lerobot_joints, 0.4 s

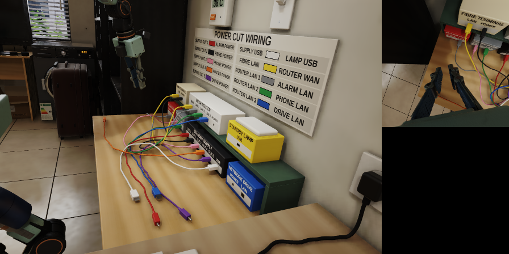R joints -47 29 -10 100 5 32 1, 494 366 907, 28 19 -94, 56 -83 0, 20. Torso joints 289. Camera 307 -653 1129, 36 86 -36, 93 -36 8
{"j1.pos": -46.7, "j2.pos": 29.0, "j3.pos": -9.7, "j4.pos": 100.0, "j5.pos": 5.4, "j6.pos": 31.8, "j7.pos": 0.9, "grip.pos": 14, "t1.pos": 288.5}

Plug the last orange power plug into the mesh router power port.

{"j1.pos": -42.6, "j2.pos": 24.1, "j3.pos": -0.4, "j4.pos": 109.1, "j5.pos": 6.5, "j6.pos": 28.2, "j7.pos": -13.9, "grip.pos": 14, "t1.pos": 288.6}
